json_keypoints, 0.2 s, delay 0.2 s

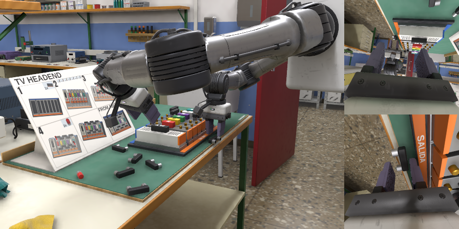R 347 -13 51, 0 0 -100, 100 -9 0, 32. L 444 297 172, -16 -62 -77, 97 -25 0, 63. Base. Camera -74 1098 417, 46 -85 -25, -88 -47 -1
{"right": {"points": [346.5, -13.3, 170.6, 320.8, -11.1, 50.6, 372.7, -15.8, 50.7]}, "left": {"points": [462.5, 371.4, 264.4, 483.6, 286.7, 172.3, 403.5, 307.3, 172.1]}, "base": [0.0, 0.0, 0.000]}

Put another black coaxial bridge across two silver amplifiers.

{"right": {"points": [346.4, -11.0, 155.4, 320.7, -8.6, 35.3, 372.5, -13.8, 35.5]}, "left": {"points": [462.6, 371.4, 264.5, 483.6, 286.7, 172.3, 403.5, 307.3, 172.2]}, "base": [0.0, -0.1, 0.000]}
